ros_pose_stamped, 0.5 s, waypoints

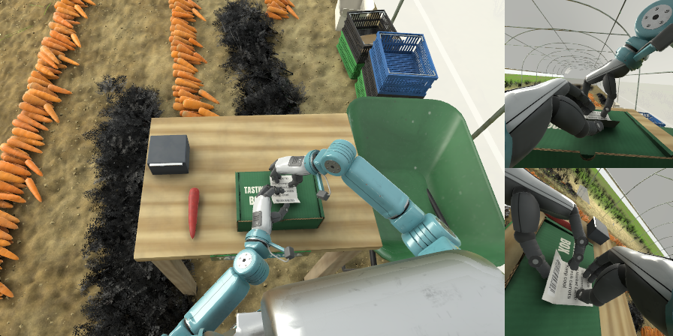R 503 -20 105, 4 1 -100, 45 89 3, 25, tips 15 27 124, 21 67 125, 4 67 126. L 442 -4 118, 56 -65 -51, -82 -36 -45, 26, tips 18 -25 125, 21 -65 125, 4 -66 125. Base. Camera 76 132 929, 50 -6 -86, -6 -100 4
right_pose: {position: {x: 0.5026, y: -0.0196, z: 0.1050}, orientation: {x: 0.232, y: 0.972, z: 0.008, w: 0.020}}
right_gripper: {position: 0.0253}
right_thumb: {thumb_x: 0.0151, thumb_y: 0.0266, thumb_z: 0.1243}
right_index: {index_x: 0.0209, index_y: 0.0669, index_z: 0.1253}
right_middle: {middle_x: 0.0044, middle_y: 0.0670, middle_z: 0.1256}
left_pose: {position: {x: 0.4417, y: -0.0039, z: 0.1176}, orientation: {x: 0.662, y: -0.562, z: 0.490, w: 0.076}}
left_gripper: {position: 0.0255}
left_thumb: {thumb_x: 0.0178, thumb_y: -0.0250, thumb_z: 0.1248}
left_index: {index_x: 0.0210, index_y: -0.0652, index_z: 0.1255}
left_middle: {middle_x: 0.0036, middle_y: -0.0658, middle_z: 0.1249}
base: {forward: 0.0000, left: 0.0000, turn_left: 0.000}

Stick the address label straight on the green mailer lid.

right_pose: {position: {x: 0.5023, y: -0.0204, z: 0.0994}, orientation: {x: 0.232, y: 0.972, z: 0.007, w: 0.019}}
right_gripper: {position: 0.0240}
right_thumb: {thumb_x: 0.0141, thumb_y: 0.0283, thumb_z: 0.1242}
right_index: {index_x: 0.0219, index_y: 0.0669, index_z: 0.1253}
right_middle: {middle_x: 0.0044, middle_y: 0.0670, middle_z: 0.1246}
left_pose: {position: {x: 0.4436, y: -0.0025, z: 0.1165}, orientation: {x: 0.662, y: -0.562, z: 0.490, w: 0.076}}
left_gripper: {position: 0.0227}
left_thumb: {thumb_x: 0.0149, thumb_y: -0.0282, thumb_z: 0.1249}
left_index: {index_x: 0.0210, index_y: -0.0656, index_z: 0.1249}
left_middle: {middle_x: 0.0035, middle_y: -0.0660, middle_z: 0.1249}
base: {forward: 0.0000, left: 0.0001, turn_left: 0.000}
